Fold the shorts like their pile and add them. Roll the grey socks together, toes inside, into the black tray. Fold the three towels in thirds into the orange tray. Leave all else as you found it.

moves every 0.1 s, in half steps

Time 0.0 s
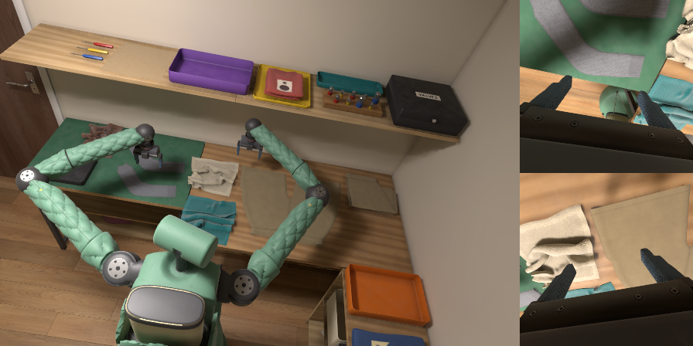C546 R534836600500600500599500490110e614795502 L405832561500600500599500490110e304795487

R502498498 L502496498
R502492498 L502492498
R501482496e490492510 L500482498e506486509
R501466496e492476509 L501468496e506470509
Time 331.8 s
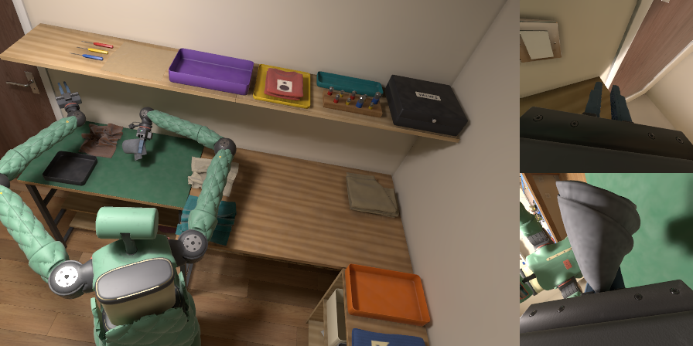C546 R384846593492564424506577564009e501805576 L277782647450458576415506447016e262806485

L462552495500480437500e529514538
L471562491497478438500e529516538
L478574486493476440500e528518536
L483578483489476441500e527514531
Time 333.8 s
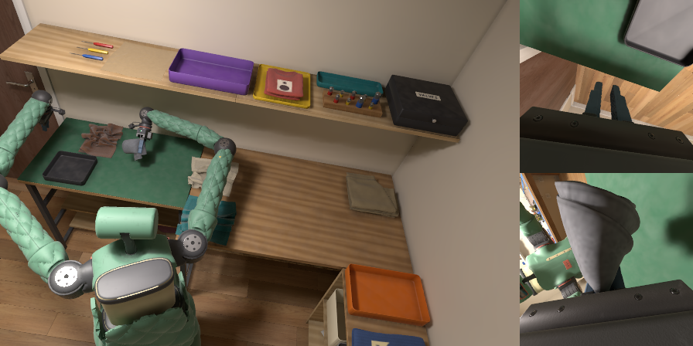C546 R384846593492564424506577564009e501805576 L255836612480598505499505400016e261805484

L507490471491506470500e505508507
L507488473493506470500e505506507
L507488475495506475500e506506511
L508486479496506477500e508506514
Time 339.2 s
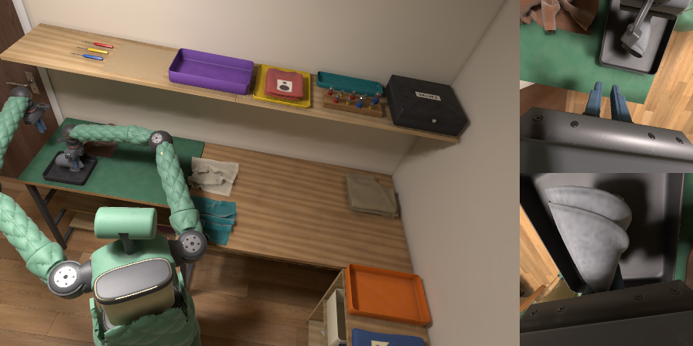C546 R299872581498598479510521597008e423794565 L258831603517599498490500400016e258804480

hold
hold
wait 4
R504498503504500499500
R503502507510500500500
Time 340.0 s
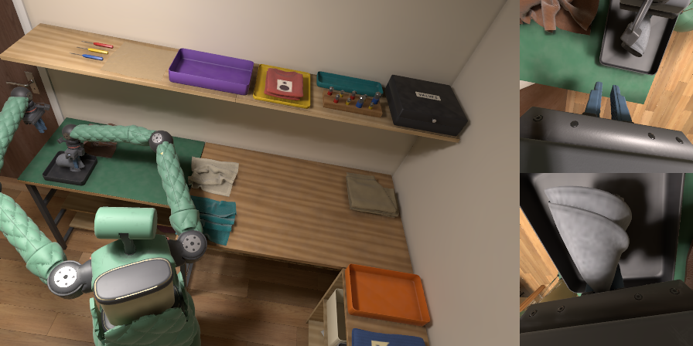C546 R299872581498598480510520597008e423794565 L258831603517599498490500400016e258804480

R504508513518500499500e478498490
R505512517525500499500e474490485
R504512521531500498500e473484481
R506512523535500496500
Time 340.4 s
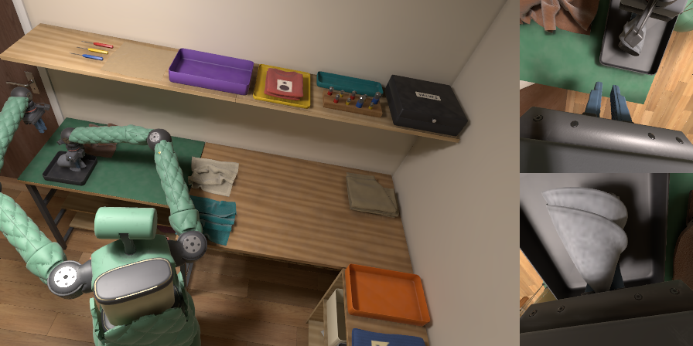C546 R300875584499600494510506599008e421788562 L258831602517599498490500400016e258804480

R505506525537500497500
R505504525537500497504
R504500523537500497500e461478468
R504498521537500497500
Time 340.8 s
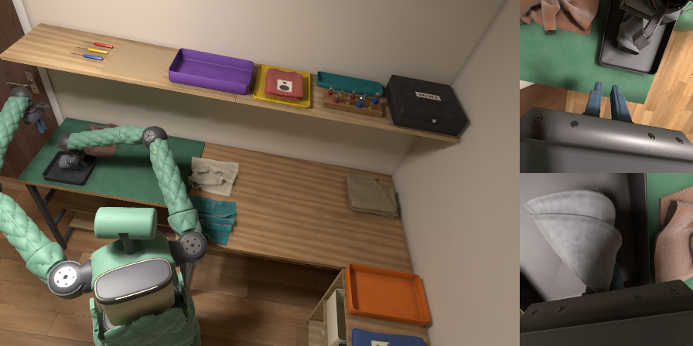C546 R300878590502597524510476597007e417779555 L258831603517599498490500400016e258805480

R505498519537500497500e463496479
R505498517535500496500e471514493
R505498515538500495500e472520495
R504496513537500497500e472524497
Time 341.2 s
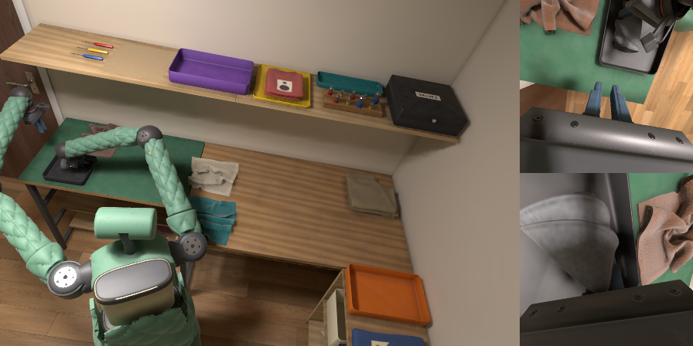C546 R301878595505587549509450586007e413776551 L258831603517599498490500400016e258804480

R502496509533500496500e475530501
R504496509527500497500e478534506
R503496505521500498500e484534509
R504496503512500500500
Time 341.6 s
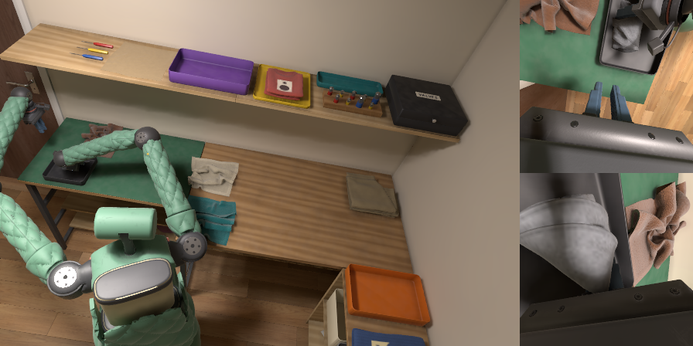C546 R301877596507575566507433574007e411778552 L258831602517599498490500400016e258804480

Re488528508
R502498498502500500500
L502496498
hold
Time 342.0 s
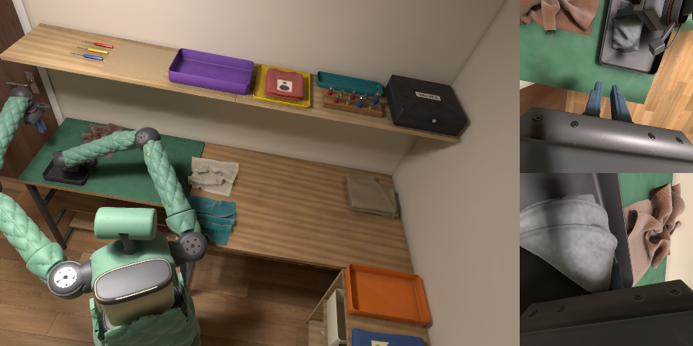C546 R301877597506573568507432573007e411779552 L258831602517599498490500400016e258805480

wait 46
R502496500500500500527
hold
hold
hold
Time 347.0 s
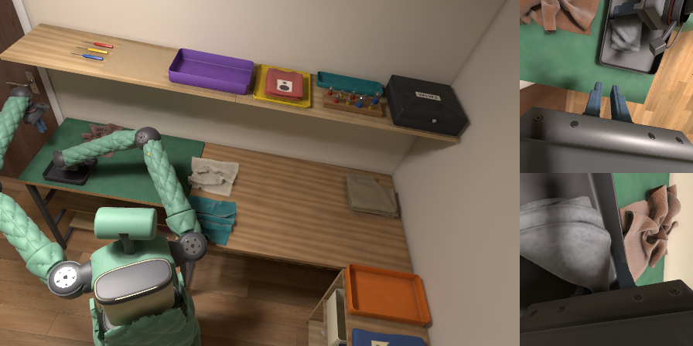C546 R301875597506572569508431572032e412778552 L258831602517599498490500400016e258805480

R503512496
hold
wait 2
R505508497
hold
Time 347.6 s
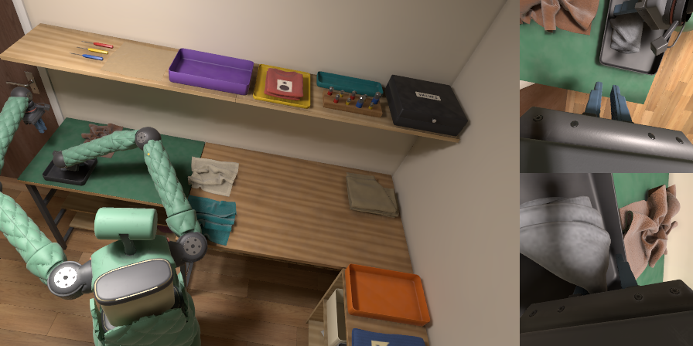C546 R301875597506572569508431572032e412778552 L258831602517599498490500400016e258805480

R505506497
R505504497
R507504497
R507502497
R507500497
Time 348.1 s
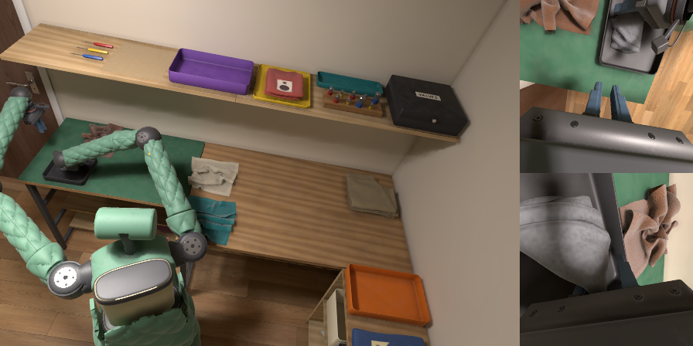C546 R301875596506573568508431572033e412778552 L258831602517599498490500400016e258805480

R509500496
R511500496498500500500
R513498496
R513498496498500500500
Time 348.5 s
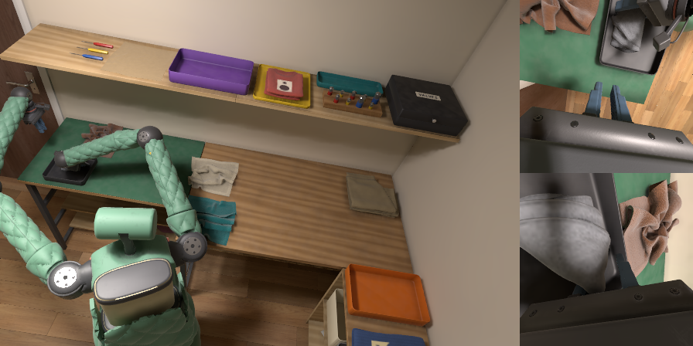C546 R303875596506573568508432573034e414777552 L258831603517599498490500400016e258805480

R513498494
R513496494
R513496494498500500500
R511494494
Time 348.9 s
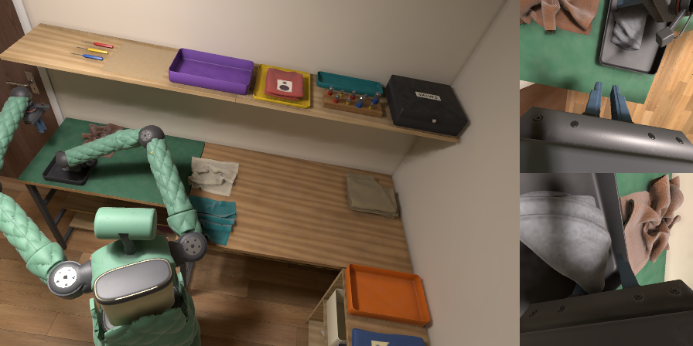C546 R306875595506574567507433574034e416777553 L258831602517599498490500400016e258805480

R509494494498500500500
R507492493498500500500
R508490491496500499500
R506486489496500501500
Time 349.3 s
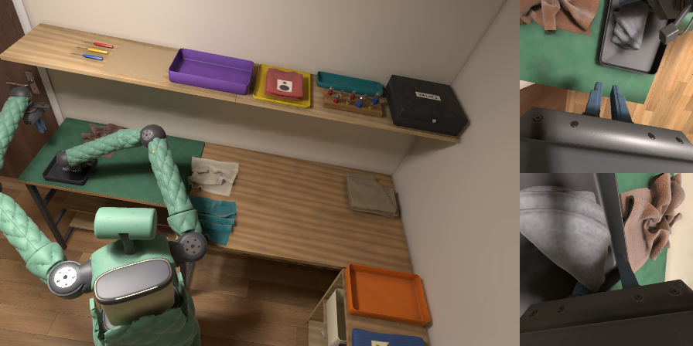C546 R307874593507575565507434575034e417776553 L258831603517599498490500400016e258805480

R505484487496500501500
R505482487496500501500
R505478485496500501500
R505478485496502501500e494502499
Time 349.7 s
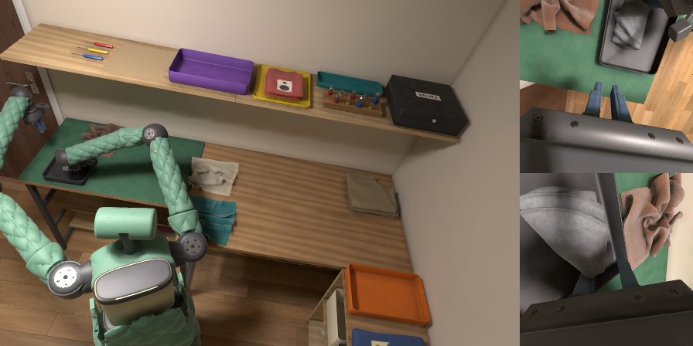C546 R307871591506577563508437577034e420774554 L258831603517599498490500400016e258805480

R505478485496502499500
R505478485494500499500
R505478483492500500500
R507476483489500502500
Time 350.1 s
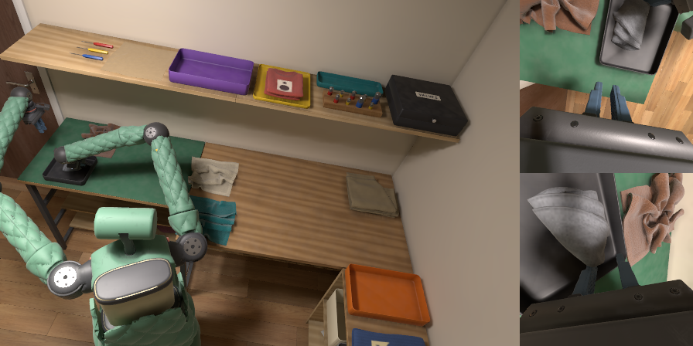C546 R308866587506581559508441580034e421771553 L258831603517599498490500400016e258805480

R508474481489500502500
R508470479489500502500
R506468479489500502500
R508468481490500500500
